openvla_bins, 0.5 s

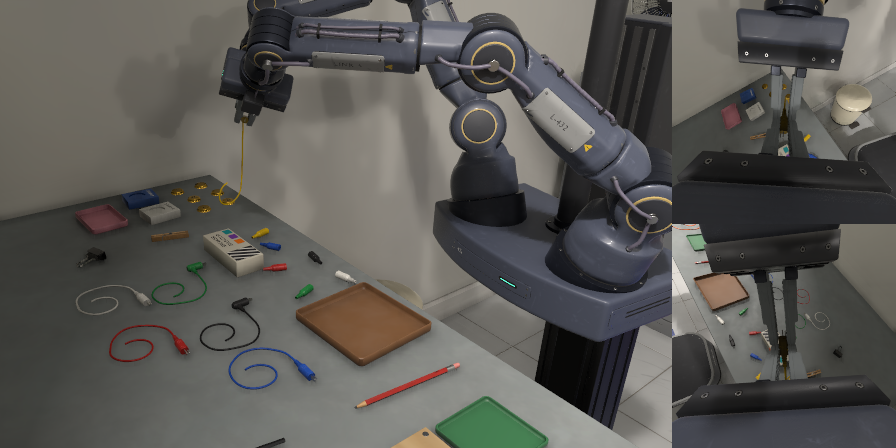R -166 -196 1121, -13 94 -32, -95 -22 -24, 12. L -159 -197 1095, -30 32 90, 95 23 23, 11. Camera 553, 2 -91 -42

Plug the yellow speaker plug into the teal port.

128 128 128 128 128 128 1 128 128 127 128 128 128 80
